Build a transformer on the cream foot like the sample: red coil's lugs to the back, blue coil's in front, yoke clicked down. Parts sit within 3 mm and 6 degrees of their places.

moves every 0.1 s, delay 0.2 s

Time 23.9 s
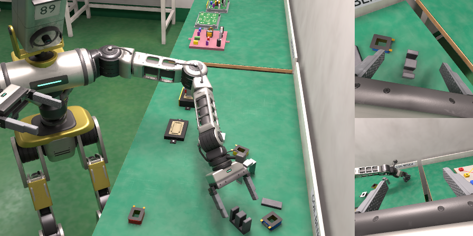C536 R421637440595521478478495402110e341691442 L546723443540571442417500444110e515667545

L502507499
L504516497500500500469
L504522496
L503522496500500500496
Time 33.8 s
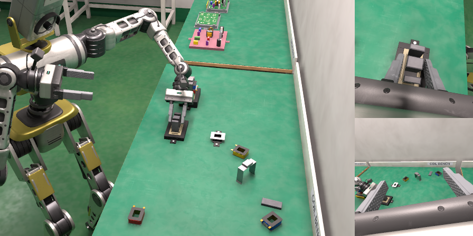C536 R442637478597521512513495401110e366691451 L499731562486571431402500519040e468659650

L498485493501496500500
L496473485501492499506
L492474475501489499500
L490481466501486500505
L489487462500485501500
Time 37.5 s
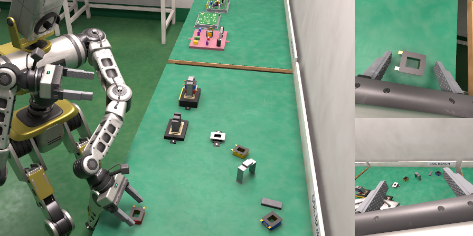C536 R442637478597521512513495401110e366691451 L468739452564575486479500402085e449681528

L500500500
hold
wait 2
L500500500500500500460
L500500500500500500460
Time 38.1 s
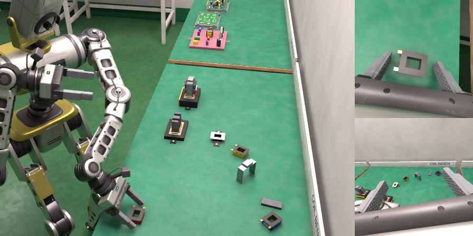C536 R442637478597521512513495401110e366691451 L468740452564575486479500402085e449682528

L500500500500500500467
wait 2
L500500500500500500492
L502495504500502500500
L507487511500505500500
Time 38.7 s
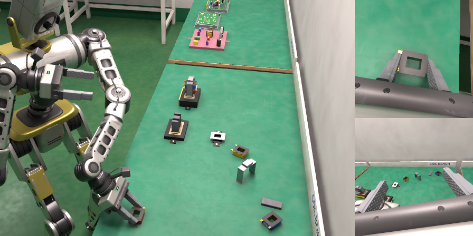C536 R442637478597521512513495401110e366691451 L469740452564575486479500402050e449682528

L513481520500509500500
L517481529500513501500
L520483536500516500500
L520484540500518500500
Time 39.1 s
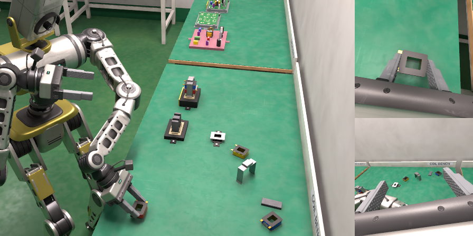C536 R442637478597521512514495401110e366692451 L472734458562575479469500405050e467679538

L519486542501518500500
L518487543501518500500
L517489544500519500500
L516490545500519500500
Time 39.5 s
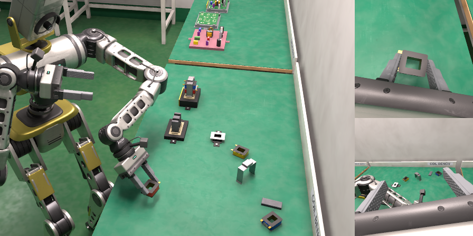C536 R442637478597521512514495401110e366692451 L482727477553576462442500418050e486674561

L515490546501519500500
L513490546500519500500e509483568
L512491547500518500500
L512492547500518500500
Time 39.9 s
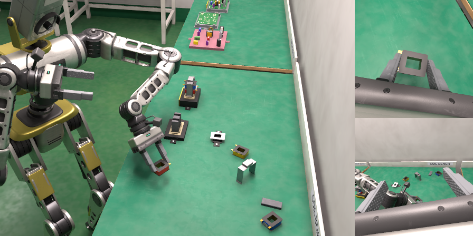C536 R442637478597521512514495401110e366692451 L488723495542576450424500435050e495668590

L511493547500519500500
L510494548500519500500
L510494548501518500500
L509494547500517500500
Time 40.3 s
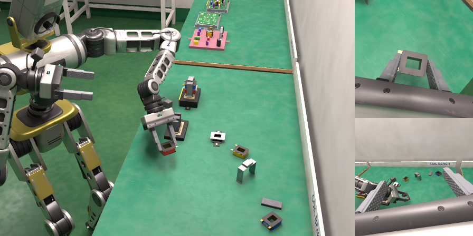C536 R442637478597521512514495401110e366692451 L493720518524576439407500462050e490662621

L508495545500517499500
L507496545500517499500
L506496545500518500500
L505497547500518500500
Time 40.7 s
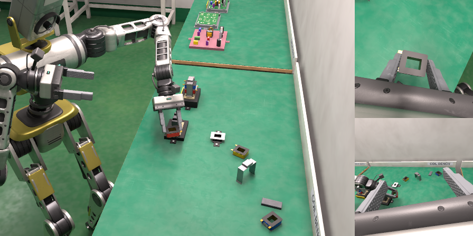C536 R442637478597521512514495401110e366692451 L497717538509576435401500487050e477660642

L503499548500519500500e473501522
L502501542500517500500e479503516
L501503533500514500500e485503509
L500505520500509500500
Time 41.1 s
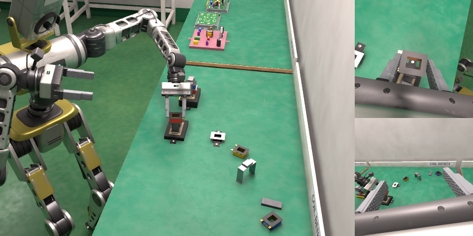C536 R442637478597521512514495401110e366692451 L499717556493575435400500510050e465660652

L499505507
L499504501
hold
hold
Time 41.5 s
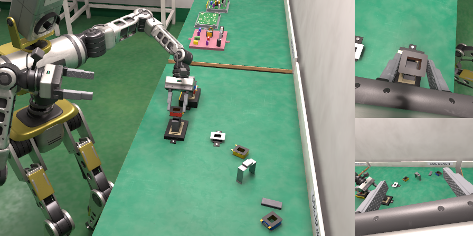C536 R442637478597521512514495401110e366692451 L499719563487575436402500520050e464660654

hold
L500503499
L501506499500500499500
L501507500
L500506501
